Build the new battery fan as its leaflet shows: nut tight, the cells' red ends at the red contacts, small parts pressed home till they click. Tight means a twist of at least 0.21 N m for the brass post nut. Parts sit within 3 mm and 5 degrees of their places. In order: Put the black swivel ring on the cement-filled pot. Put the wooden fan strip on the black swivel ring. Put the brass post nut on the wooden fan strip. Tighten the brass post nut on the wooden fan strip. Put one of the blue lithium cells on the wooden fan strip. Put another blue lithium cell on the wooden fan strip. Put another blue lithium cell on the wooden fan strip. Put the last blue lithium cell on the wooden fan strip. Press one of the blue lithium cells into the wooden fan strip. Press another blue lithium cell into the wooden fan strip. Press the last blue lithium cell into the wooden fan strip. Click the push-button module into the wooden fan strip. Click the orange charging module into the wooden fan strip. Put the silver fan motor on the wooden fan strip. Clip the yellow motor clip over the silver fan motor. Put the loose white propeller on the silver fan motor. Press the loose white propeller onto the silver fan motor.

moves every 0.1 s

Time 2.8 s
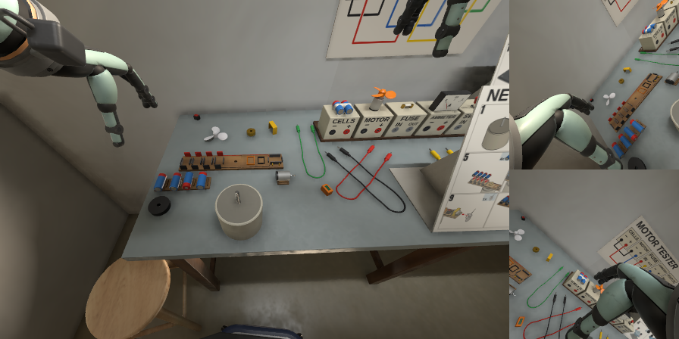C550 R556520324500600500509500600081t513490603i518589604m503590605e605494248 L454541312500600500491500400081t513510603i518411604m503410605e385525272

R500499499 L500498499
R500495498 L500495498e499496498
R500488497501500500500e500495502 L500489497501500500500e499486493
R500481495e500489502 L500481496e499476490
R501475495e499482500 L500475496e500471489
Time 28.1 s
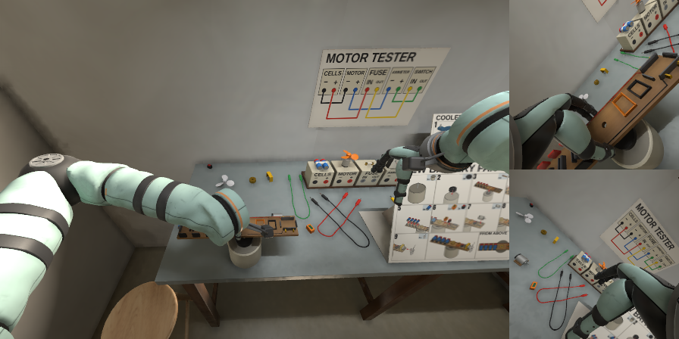C540 R572572323500600500508500600081t513490603i518589604m503590605e628554259 L490608322500600501502501400052t512493605i518429606m503428606e416554308

L499498499
hold
hold
L500501499
L500503499500499501500
L500504499
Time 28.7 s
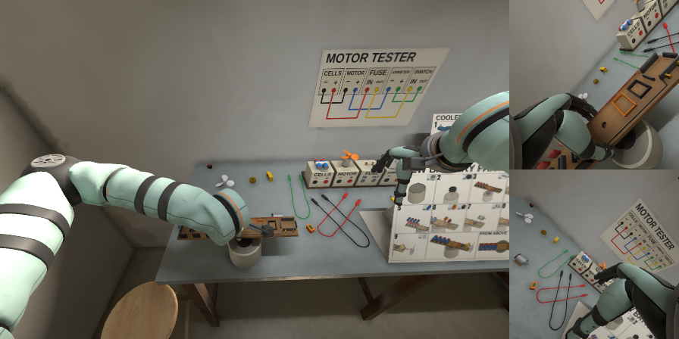C540 R572571323500600500508500600081t513490603i518589604m503590605e628554259 L490609322500600500503500400052t512493605i518429606m503428606e417554308

L500505499
L499504498
L499501498
L499499499
hold
hold
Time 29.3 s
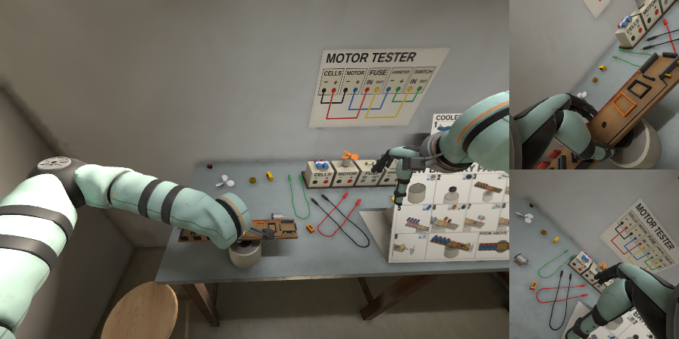C540 R572571323500600500508500600081t513490603i518589604m503590605e628554259 L490611322499600500503500400052t512493605i518429606m503428606e417556308

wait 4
L499500499
L500501500
L500503499
L499506499
L499509499
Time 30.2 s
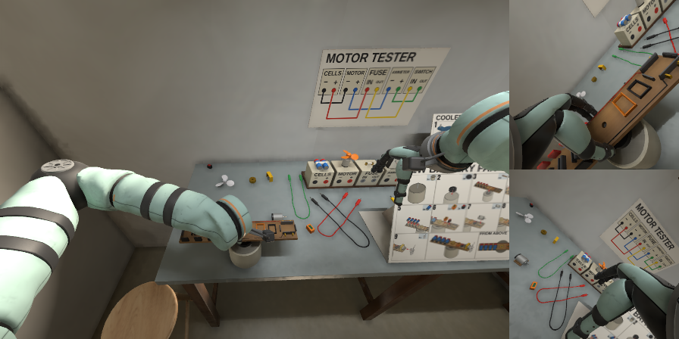C540 R572572323500600500508500600081t513490603i518589604m503590605e627554259 L490613322499600500503500400052t512493605i518429606m503428606e417558308

L499511498
L499511498
L499508499
L499504499
hold
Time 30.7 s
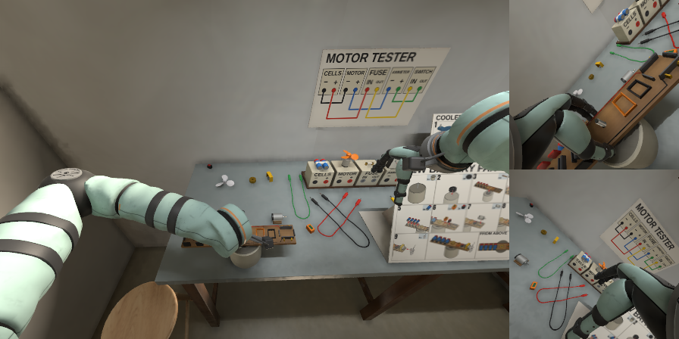C540 R572572323500600500508500600081t513490603i518589604m503590605e628554259 L490619322499600500503500400052t512493605i518429606m503428606e417562308

L500499499
hold
L499499499500499500500
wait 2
L499500499t502478497i499515498m500507499
Lt500492500i500505500m500503500
L499500499t500501500i500499500m500499500
Lt500501500i500499500
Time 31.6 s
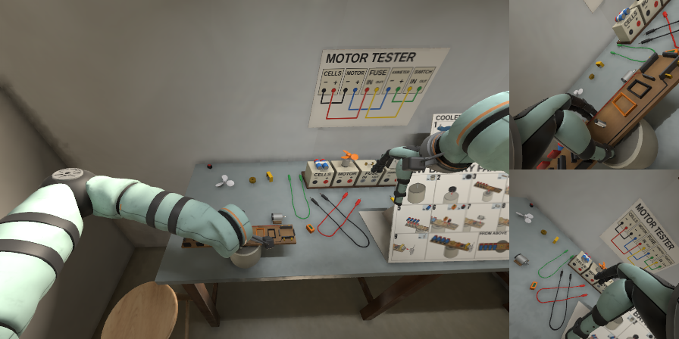C540 R572572323500600500508500600081t513490603i518589604m503590605e627554259 L490619322499600500504500400054t512494605i518428606m503428606e418562308

Lt500501500i500498500m500498500
Lt500502500i500498500m500497500
L499495499t500506500i500494500m500494500
L499489499t500507500i500493500m500493500
L499480499t500505500m500495500
